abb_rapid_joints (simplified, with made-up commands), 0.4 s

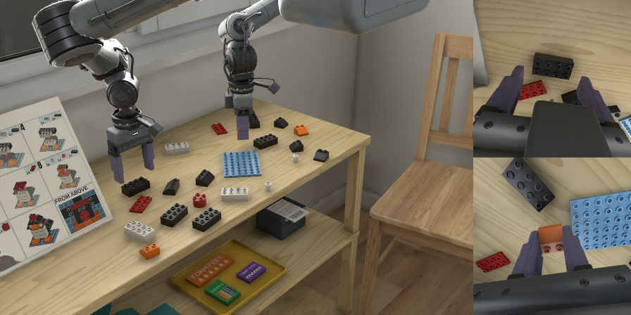R joints 62 20 -101 89 -68 -26 107, 384 -73 52, 0 0 -100, -76 65 0, 31. L joints 60 45 -94 91 -64 -21 130, 424 265 57, -1 0 -100, -1 -100 0, 78. Torso joints 497. Base. Camera -604 938 719, 63 -62 -47, -72 -70 -3
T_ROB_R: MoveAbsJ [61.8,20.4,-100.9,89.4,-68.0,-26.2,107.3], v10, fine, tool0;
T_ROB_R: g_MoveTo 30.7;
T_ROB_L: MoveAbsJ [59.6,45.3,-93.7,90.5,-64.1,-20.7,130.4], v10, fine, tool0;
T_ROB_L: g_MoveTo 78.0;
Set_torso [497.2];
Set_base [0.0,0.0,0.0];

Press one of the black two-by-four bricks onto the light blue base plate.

T_ROB_R: MoveAbsJ [57.5,18.3,-101.7,94.7,-69.3,-32.1,115.5], v200, fine, tool0;
T_ROB_R: g_MoveTo 0.1;
T_ROB_L: g_MoveTo 77.4;
Set_base [-0.2,0.0,0.0];
